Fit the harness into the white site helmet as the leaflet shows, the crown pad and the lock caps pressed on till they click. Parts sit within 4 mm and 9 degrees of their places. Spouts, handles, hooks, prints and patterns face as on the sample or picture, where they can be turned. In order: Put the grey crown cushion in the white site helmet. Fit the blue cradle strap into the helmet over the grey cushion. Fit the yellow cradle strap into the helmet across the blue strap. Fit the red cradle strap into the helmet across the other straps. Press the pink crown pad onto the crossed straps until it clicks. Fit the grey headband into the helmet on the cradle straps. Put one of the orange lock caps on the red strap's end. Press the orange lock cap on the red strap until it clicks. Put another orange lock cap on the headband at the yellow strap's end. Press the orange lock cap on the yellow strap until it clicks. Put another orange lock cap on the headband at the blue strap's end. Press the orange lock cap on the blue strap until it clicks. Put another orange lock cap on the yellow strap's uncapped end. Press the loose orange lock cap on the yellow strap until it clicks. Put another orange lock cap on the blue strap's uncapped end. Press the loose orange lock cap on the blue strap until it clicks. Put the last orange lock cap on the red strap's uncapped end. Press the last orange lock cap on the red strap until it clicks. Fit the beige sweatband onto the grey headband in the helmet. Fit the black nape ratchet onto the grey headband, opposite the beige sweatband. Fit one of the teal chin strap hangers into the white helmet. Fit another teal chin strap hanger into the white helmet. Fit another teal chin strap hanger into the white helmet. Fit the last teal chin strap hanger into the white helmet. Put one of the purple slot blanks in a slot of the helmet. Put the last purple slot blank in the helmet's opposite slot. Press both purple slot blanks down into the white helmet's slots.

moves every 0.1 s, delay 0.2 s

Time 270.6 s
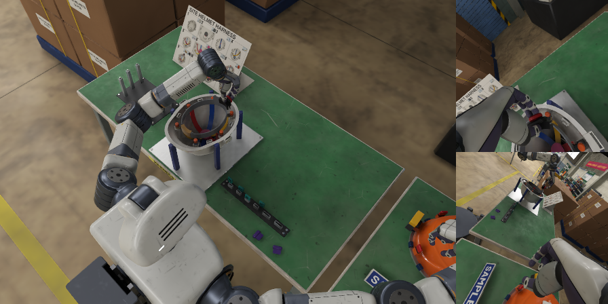C555 R644749347500600500440500580011t515528625i516565625m506544574r490541566l478539559e588711302 L497761499488598487434483427017t514471624i524440625m507438625r490457556l478459551e418741457

L496523513501502500500
L499520504
L500512500t504480494i498509497m499508497r499499499
hold
Lm500508497
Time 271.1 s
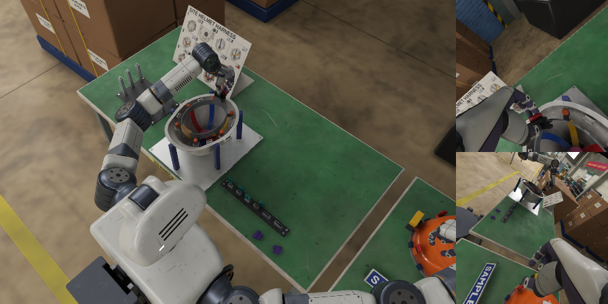C555 R644749347500600500440500580011t515528625i516565625m506544574r490541566l478539559e588711302 L492768513487599488430483431017t514471625i524440626m506438625r490457556l478459551e417741457

hold
L500499500
L500490499500499500500
L502481498500498499500
L507477493501497499500t504479493
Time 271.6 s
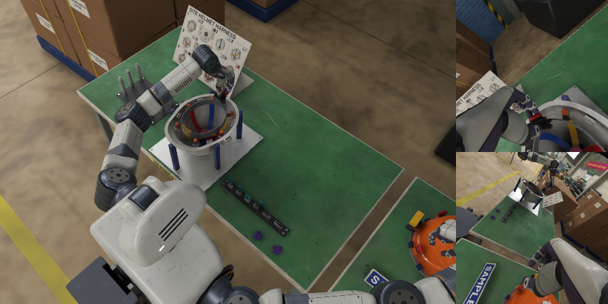C555 R644749347500600500440500580011t515528625i516565625m506544574r490541566l478539559e588711302 L492768513487599489430483431017t515471625i524440626m507438625r489457556l478459551e417741457

L513482485501495499500t504480493
L522494475501494499500
L529507467502492498500
L533519462502491498500
L534524461502491498500t504479493
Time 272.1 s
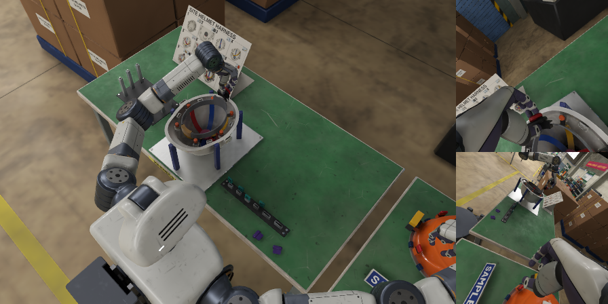C555 R644749347500600500440500580011t515528625i516565625m506544574r490541566l478539559e588711302 L497760508490599489435485426017t515471625i524440626m507438625r489457556l478459551e419739458

L534529461502491498500t504476492i498511496m499510496
L533531463502490498500t504478492i498510496m499509496
L532534463502490498500t504480494i498509497m499508497
L531535465503490498500e520520488
L529538466503491498500i499509497e520520487
